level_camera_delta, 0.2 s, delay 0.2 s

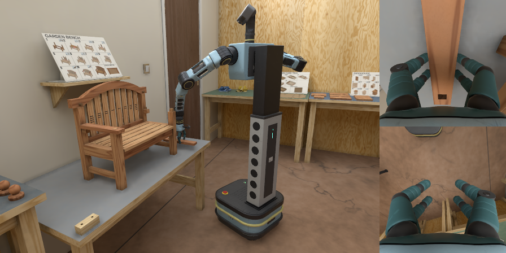R 663 153 2111, 0 100 0, -63 0 78, 44, tips 19 -30 131, 19 30 131, -19 30 131, -19 -30 131. L -91 599 1740, -1 100 0, -45 0 -89, 43, tips 18 29 130, 19 -30 131, -19 -30 131, -19 29 131. Base. Camera 648, -1 27 96, 100 3 0

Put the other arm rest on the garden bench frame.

R500500500500500500501t500500500m500500500r500501500 L489457516498449498485t500475492i500538483m500538483r500463484 B500500500
